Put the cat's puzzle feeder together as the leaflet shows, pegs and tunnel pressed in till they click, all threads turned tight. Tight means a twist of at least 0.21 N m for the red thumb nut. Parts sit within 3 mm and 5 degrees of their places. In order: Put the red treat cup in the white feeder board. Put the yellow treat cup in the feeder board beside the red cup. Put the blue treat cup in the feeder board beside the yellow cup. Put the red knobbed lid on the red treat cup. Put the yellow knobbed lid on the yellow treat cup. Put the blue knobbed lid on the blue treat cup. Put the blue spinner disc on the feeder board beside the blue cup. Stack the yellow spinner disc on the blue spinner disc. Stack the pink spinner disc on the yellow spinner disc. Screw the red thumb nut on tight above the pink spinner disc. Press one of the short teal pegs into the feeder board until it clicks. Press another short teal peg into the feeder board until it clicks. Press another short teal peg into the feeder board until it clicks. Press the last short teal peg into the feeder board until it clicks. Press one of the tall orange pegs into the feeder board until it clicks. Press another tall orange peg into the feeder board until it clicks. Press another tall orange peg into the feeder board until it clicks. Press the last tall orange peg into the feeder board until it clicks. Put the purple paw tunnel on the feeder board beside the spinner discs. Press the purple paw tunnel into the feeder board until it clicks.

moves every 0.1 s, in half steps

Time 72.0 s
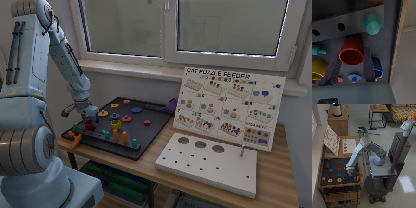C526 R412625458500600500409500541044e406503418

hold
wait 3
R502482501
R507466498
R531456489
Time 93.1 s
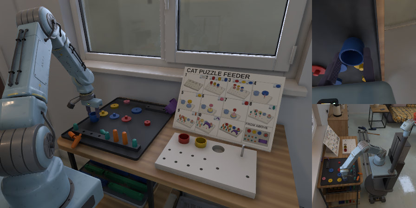C526 R412623476501600501409500542045e403510424

R523456488
R547456477
R572464466
R589474459
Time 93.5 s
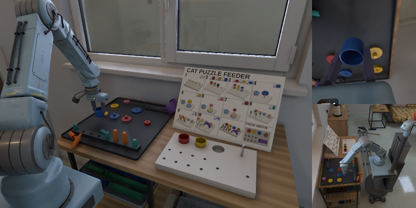C526 R424614470501600501409500542045e409503418

R594482454
R597484453
R597486453
R599488454
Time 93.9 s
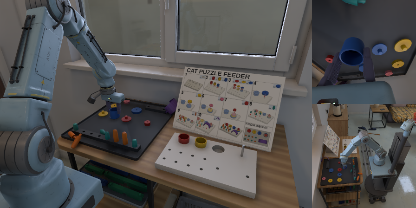C526 R445611460501600501409500542045e422498412

R597490453
R595492452
R597494453e548496482
R597496453
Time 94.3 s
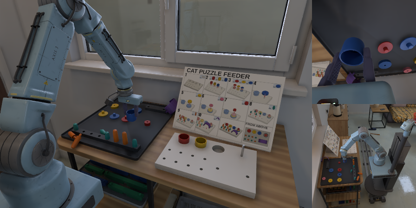C526 R467609449501600501409500542045e434496407

R597498453
R596498455
R596500455
R597500451
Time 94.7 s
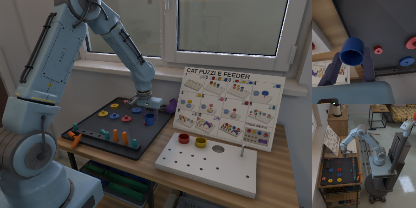C526 R486609440501600501409500542045e447496403

R595500452
R597500453
R599500454
R599500454
